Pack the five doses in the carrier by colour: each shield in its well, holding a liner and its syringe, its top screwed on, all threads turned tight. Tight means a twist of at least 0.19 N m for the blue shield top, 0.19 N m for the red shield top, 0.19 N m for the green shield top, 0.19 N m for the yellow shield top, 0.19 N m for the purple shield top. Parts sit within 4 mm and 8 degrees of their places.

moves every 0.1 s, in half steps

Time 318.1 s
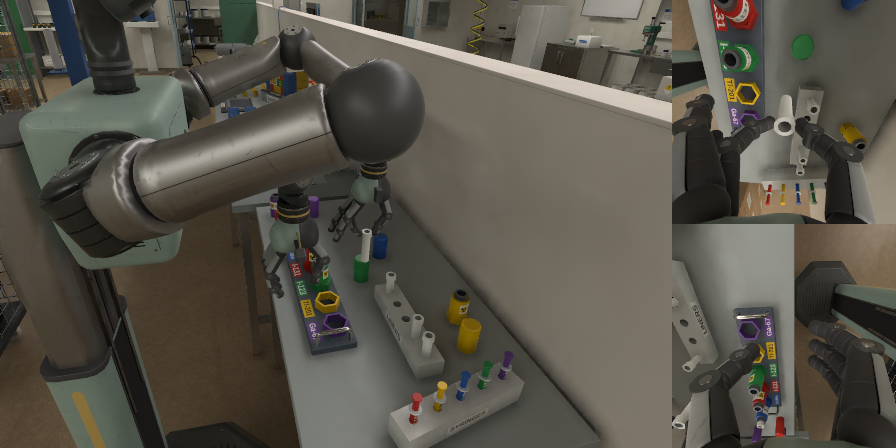C529 R485625413500600500404500471057t500462645i523536646m500537647r477536646e511524351 L520626467495600499597506524020t500521644i523418643m500483646r477418644e475528519

L415474567i500503501r500502501e438480575
L417474565i500503501e431464564
L417476563e427468560
L419478563e427484560
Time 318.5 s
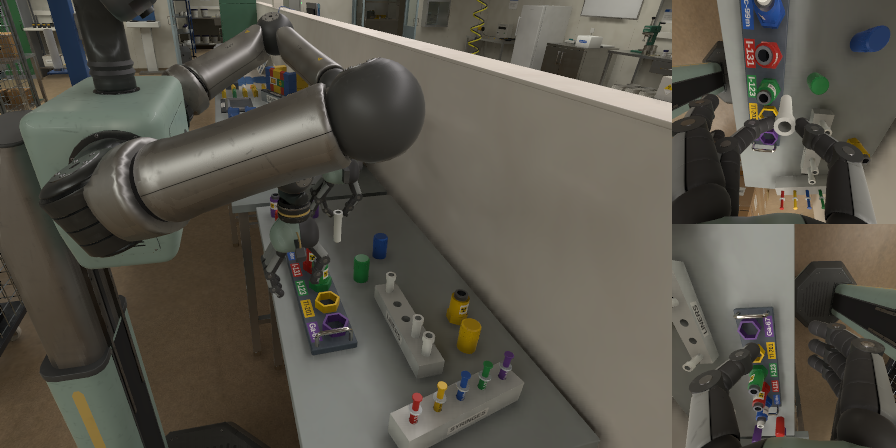C529 R485625413500600500404500471057t500462645i523536646m500537647r477536646e511524351 L502621482495600499597505524020t500521644i523422645m500483646r477420644e459522535

L425484559e429498558
L442504547e449510542
L459526532
L477540516500500502500
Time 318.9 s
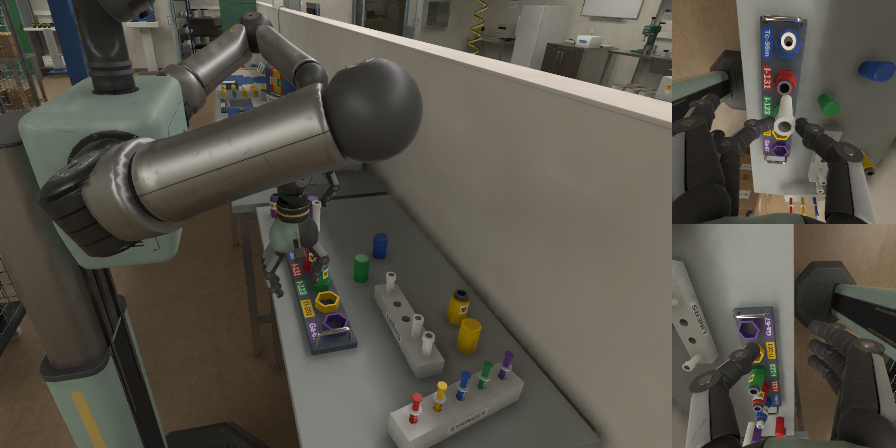C529 R485624413500600500404500471057t500462645i523536646m500537647r477536646e511525351 L489621493495600499597506524020t500521644i523422645m500483646r477420644e447524545

L490542505
L498528500
L500514498
hold
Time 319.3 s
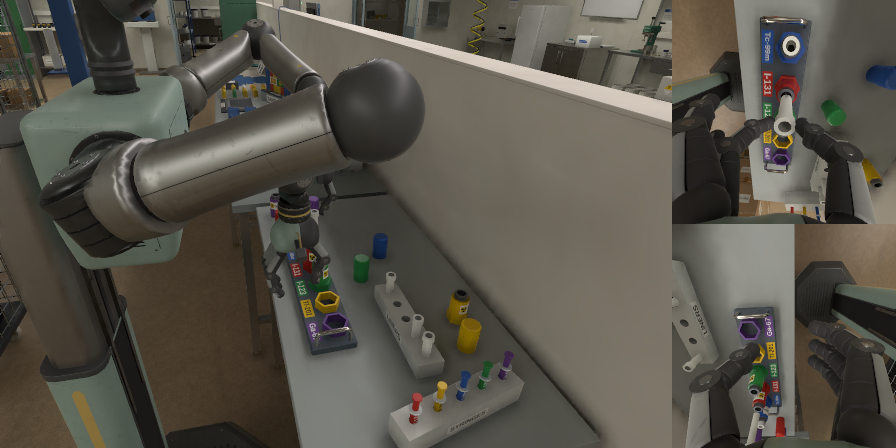C529 R485625413500600500404500471057t500462645i523536646m500537647r477536646e511525351 L488628493494600499597506524020t500521644i523422645m500483646r477420644e448527546

hold
hold
L498498498
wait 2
L498500496
